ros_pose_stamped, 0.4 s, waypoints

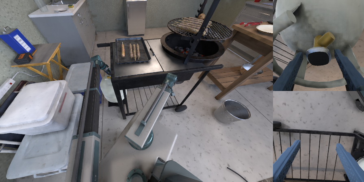R 62 -579 606, 0 0 -100, 72 69 0, 80. L 653 -514 620, -6 -34 -94, 100 1 -7, 71. Camera 3 -64 1298, 34 -50 -80, -83 -56 0
right_pose: {position: {x: 0.0624, y: -0.5793, z: 0.6059}, orientation: {x: -0.393, y: -0.919, z: -0.001, w: 0.000}}
right_gripper: {position: 0.0800}
left_pose: {position: {x: 0.6534, y: -0.5137, z: 0.6204}, orientation: {x: 0.690, y: 0.702, z: -0.145, w: 0.098}}
left_gripper: {position: 0.0709}

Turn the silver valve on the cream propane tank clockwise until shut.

right_pose: {position: {x: 0.0624, y: -0.5793, z: 0.6060}, orientation: {x: -0.394, y: -0.919, z: -0.001, w: 0.000}}
left_pose: {position: {x: 0.6538, y: -0.5143, z: 0.6205}, orientation: {x: 0.677, y: 0.715, z: -0.146, w: 0.095}}
left_gripper: {position: 0.0439}
